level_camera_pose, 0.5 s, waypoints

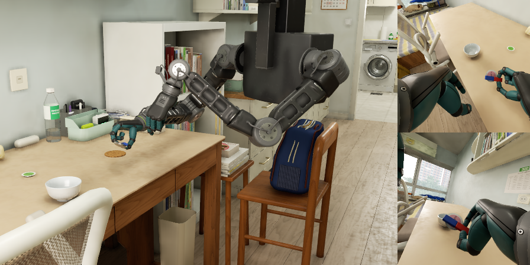R -285 467 1586, -24 73 -64, -74 -56 -36, 4, tips 17 31 107, 18 57 110, 7 45 63, -10 43 56. L -144 384 1532, -9 88 47, 51 -36 78, 17, tips 15 -24 124, 15 -69 125, 6 -44 74, -10 -41 66. Base. Camera 579, 0 25 97, 100 -1 0
R429617646476573436426444464004t500500500i500500500m500500500r500500500 L464596633491588547551464578017t500500500i500500500m500500500r500500500 B500500500

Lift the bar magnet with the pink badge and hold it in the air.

R435613652475554420437428471000t500504497i502489494r500499500 L449597635479571567536442573017m500500501
